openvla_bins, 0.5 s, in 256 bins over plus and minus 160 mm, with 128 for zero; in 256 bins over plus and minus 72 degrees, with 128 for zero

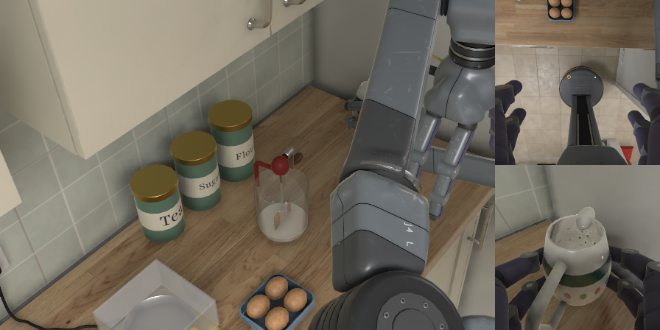R 315 -143 1668, -10 -17 98, 98 -16 7, 73, tips 22 -47 175, 22 46 175, -22 46 176, -22 -47 175. L 286 1 908, 7 75 66, 66 -53 53, 151, tips 22 88 176, 22 -88 176, -22 -88 176, -22 88 176. Camera 1093, -7 -75 -66

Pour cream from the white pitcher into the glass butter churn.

129 139 150 129 128 128 99 128 128 128 128 128 128 128 128 128 128 128 128 128 128 128 128 128 128 255 128 128 128 128 128 128 128 128 128 128 128 128
